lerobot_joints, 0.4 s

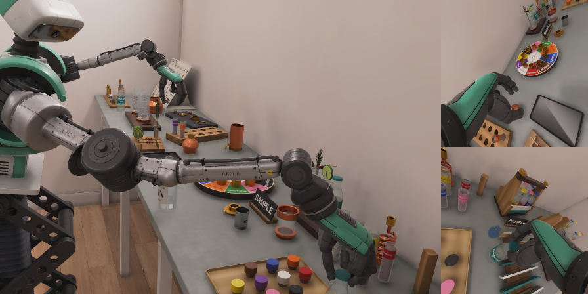R joints 72 54 -25 36 47 -63 -1, 593 -672 147, 1 0 -100, 87 -50 0, 17, tips 15 30 124, 24 60 126, 6 63 125, -10 40 62, -21 39 56. L joints 67 75 -41 97 96 -74 -17, 520 358 239, 0 -1 -100, -82 57 0, 40, tips 15 -19 124, 24 -75 125, 6 -75 125, -10 -40 66, -21 -39 60. Torso joints 239. Base. Camera 147 -1183 568, 34 89 -30, 94 -34 7
{"right_j1.pos": 71.6, "right_j2.pos": 53.8, "right_j3.pos": -25.4, "right_j4.pos": 36.3, "right_j5.pos": 46.6, "right_j6.pos": -63.4, "right_j7.pos": -0.9, "right_grip.pos": 17, "right_thumb_x.pos": 15.1, "right_thumb_y.pos": 30.0, "right_thumb_z.pos": 124.1, "right_index_x.pos": 24.5, "right_index_y.pos": 60.2, "right_index_z.pos": 125.5, "right_middle_x.pos": 6.4, "right_middle_y.pos": 63.1, "right_middle_z.pos": 125.2, "right_ring_x.pos": -9.7, "right_ring_y.pos": 40.0, "right_ring_z.pos": 62.2, "right_little_x.pos": -20.6, "right_little_y.pos": 39.4, "right_little_z.pos": 56.0, "left_j1.pos": 66.7, "left_j2.pos": 75.3, "left_j3.pos": -41.4, "left_j4.pos": 97.0, "left_j5.pos": 96.0, "left_j6.pos": -73.7, "left_j7.pos": -17.0, "left_grip.pos": 42, "left_thumb_x.pos": 15.2, "left_thumb_y.pos": -19.4, "left_thumb_z.pos": 124.0, "left_index_x.pos": 23.8, "left_index_y.pos": -74.6, "left_index_z.pos": 125.4, "left_middle_x.pos": 6.4, "left_middle_y.pos": -74.7, "left_middle_z.pos": 125.5, "left_ring_x.pos": -9.9, "left_ring_y.pos": -40.3, "left_ring_z.pos": 66.3, "left_little_x.pos": -21.2, "left_little_y.pos": -38.9, "left_little_z.pos": 60.0, "t1.pos": 239.0, "forward.pos": 0.0, "left.pos": 0.0, "turn_left.pos": 0.0}

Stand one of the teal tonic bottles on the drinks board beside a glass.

{"right_j1.pos": 74.1, "right_j2.pos": 55.5, "right_j3.pos": -25.3, "right_j4.pos": 41.4, "right_j5.pos": 45.4, "right_j6.pos": -69.4, "right_j7.pos": 1.4, "right_grip.pos": 1, "right_thumb_x.pos": 17.1, "right_thumb_y.pos": 48.9, "right_thumb_z.pos": 117.2, "right_index_x.pos": 22.3, "right_index_y.pos": 50.0, "right_index_z.pos": 122.4, "right_middle_x.pos": 5.7, "right_middle_y.pos": 53.8, "right_middle_z.pos": 120.8, "right_ring_x.pos": -9.6, "right_ring_y.pos": 40.0, "right_ring_z.pos": 58.3, "right_little_x.pos": -20.7, "right_little_y.pos": 39.7, "right_little_z.pos": 53.2, "left_j1.pos": 66.7, "left_j2.pos": 75.4, "left_j3.pos": -41.4, "left_j4.pos": 97.1, "left_j5.pos": 96.1, "left_j6.pos": -73.7, "left_j7.pos": -17.0, "left_grip.pos": 42, "left_thumb_x.pos": 14.8, "left_thumb_y.pos": -18.7, "left_thumb_z.pos": 124.1, "left_index_x.pos": 23.8, "left_index_y.pos": -74.3, "left_index_z.pos": 125.4, "left_middle_x.pos": 6.4, "left_middle_y.pos": -74.4, "left_middle_z.pos": 125.1, "left_ring_x.pos": -9.9, "left_ring_y.pos": -40.3, "left_ring_z.pos": 66.3, "left_little_x.pos": -20.5, "left_little_y.pos": -39.0, "left_little_z.pos": 59.3, "t1.pos": 239.1, "forward.pos": 0.0, "left.pos": -0.2, "turn_left.pos": 0.0}
